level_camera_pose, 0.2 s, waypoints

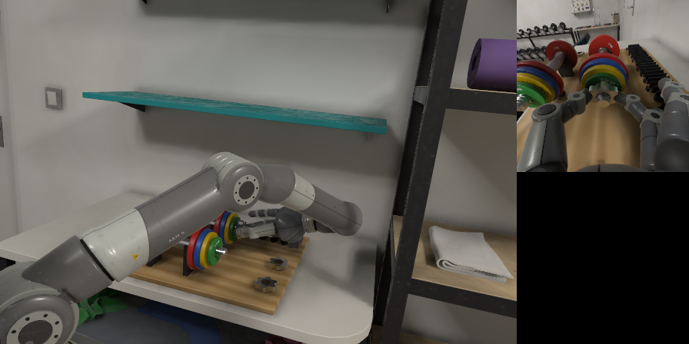R -2 429 1024, -92 31 25, 30 15 94, 35, tips 0 -30 176, 30 101 173, 0 29 177, -30 105 171. Base. Camera 522, 2 24 97, 100 -9 0
R499607506408531525530515594035t500500500i500500500m500500500r500500500 B500500500

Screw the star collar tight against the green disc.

R499608506408531524530516594066t500483500i500518488m500514500r500516489
